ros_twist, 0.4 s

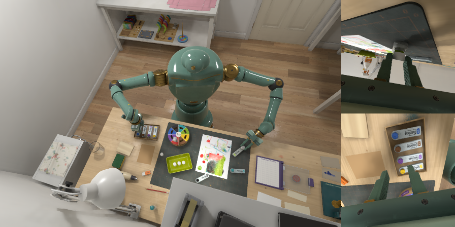R 436 -401 931, 0 0 -100, -99 14 0, 38. L 568 314 800, 48 -70 -53, 82 57 0, 23. Base. Camera 921 -103 2060, -46 -7 -89, 2 100 -9

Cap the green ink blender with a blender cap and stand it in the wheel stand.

right_twist: {linear: {x: 0.000, y: 0.000, z: 0.000}, angular: {x: 0.00, y: 0.00, z: 0.00}}
right_gripper: {position: 0.038}
left_twist: {linear: {x: 0.000, y: 0.000, z: -0.028}, angular: {x: 0.00, y: 0.00, z: 0.00}}
left_gripper: {position: 0.000}
cmd_vel: {linear: {x: 0.000, y: 0.000}, angular: {z: 0.000}}
